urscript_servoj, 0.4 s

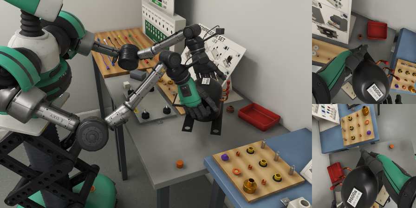R joints 62 1 -33 84 17 -99 143, 659 10 984, 56 64 -53, 13 -70 -70, 0, tips 65 96 80, 24 81 104, 6 85 111, -13 80 106, -31 68 91. L joints 68 17 -25 74 45 -97 105, 673 111 985, 15 -80 -58, -37 -59 72, 0, tips 64 -95 80, 23 -80 104, 5 -84 111, -13 -79 107, -31 -69 91. Torso joints 219. Base. Camera 577 -801 1485, -11 83 -55, 99 12 -1
servoj([1.0811, 0.0203, -0.5706, 1.4744, 0.2941, -1.7261, 2.4962]) # right
rq_move(255) # right
set_thumb([0.065, 0.096, 0.080]) # right
set_index([0.024, 0.081, 0.104]) # right
set_middle([0.006, 0.085, 0.111]) # right
set_ring([-0.013, 0.080, 0.106]) # right
set_little([-0.031, 0.068, 0.091]) # right
servoj([1.1829, 0.2976, -0.4324, 1.2869, 0.7800, -1.7008, 1.8288]) # left
rq_move(255) # left
set_thumb([0.064, -0.095, 0.080]) # left
set_index([0.023, -0.080, 0.104]) # left
set_middle([0.005, -0.084, 0.111]) # left
set_ring([-0.013, -0.079, 0.107]) # left
set_little([-0.031, -0.069, 0.091]) # left
set_torso([0.219])
set_base([0.000, 0.000, 0.0000])

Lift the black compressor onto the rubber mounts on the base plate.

servoj([1.0909, -0.0021, -0.5726, 1.4909, 0.2933, -1.7241, 2.5212]) # right
set_thumb([0.064, 0.096, 0.080]) # right
set_middle([0.005, 0.067, 0.107]) # right
set_ring([-0.011, 0.058, 0.098]) # right
servoj([1.1860, 0.2815, -0.4318, 1.3225, 0.7944, -1.7136, 1.8600]) # left
set_thumb([0.064, -0.096, 0.080]) # left
set_middle([0.004, -0.065, 0.108]) # left
set_ring([-0.011, -0.061, 0.097]) # left
set_torso([0.220])
set_base([-0.011, -0.014, 0.0470])
